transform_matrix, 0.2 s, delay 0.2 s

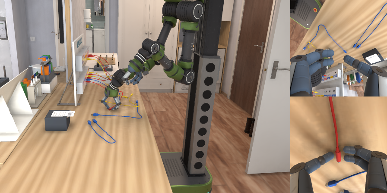R 525 143 801, 2 10 -100, -89 46 3, 21, tips 0 -19 129, 12 19 130, -12 18 130. L 422 367 1036, 22 -26 -94, 76 64 0, 21, tips 0 20 130, 12 -18 130, -12 -18 131. Base. Camera 529 1759 1429, -13 -94 -31, -99 12 5
right matrix: -0.456 -0.890 0.017 0.525 -0.885 0.455 0.098 0.143 -0.095 0.030 -0.995 0.801; gripper: 0.021; thumb: 0.000 -0.019 0.129; index: 0.012 0.019 0.130; middle: -0.012 0.018 0.130
left matrix: -0.607 0.765 0.215 0.422 0.719 0.644 -0.261 0.367 -0.338 -0.004 -0.941 1.036; gripper: 0.021; thumb: 0.000 0.020 0.130; index: 0.012 -0.018 0.130; middle: -0.012 -0.018 0.131
base: 0.000 0.000 0.000

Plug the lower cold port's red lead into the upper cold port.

right matrix: -0.456 -0.890 0.017 0.524 -0.885 0.455 0.097 0.143 -0.094 0.030 -0.995 0.797; gripper: 0.020; thumb: 0.000 -0.018 0.130; index: 0.012 0.016 0.130; middle: -0.012 0.016 0.130
left middle: -0.012 -0.018 0.130
